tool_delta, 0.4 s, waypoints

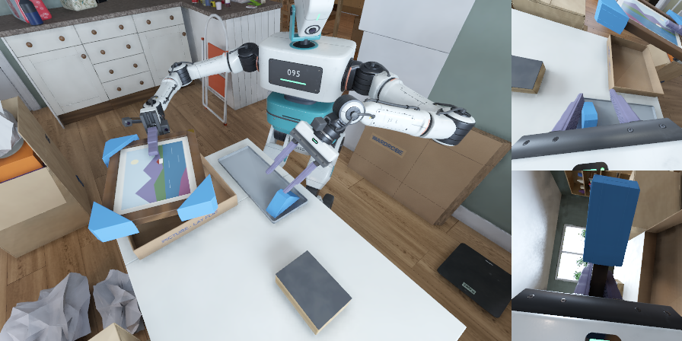R -297 450 529, 30 -1 -96, 0 100 -1, 20. L 50 519 493, -65 74 -20, -64 -38 67, 63. Base. Camera 675, -2 70 72, 100 3 0

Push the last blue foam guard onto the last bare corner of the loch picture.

R504505501503500500480 L448491508525496522500 B500500500
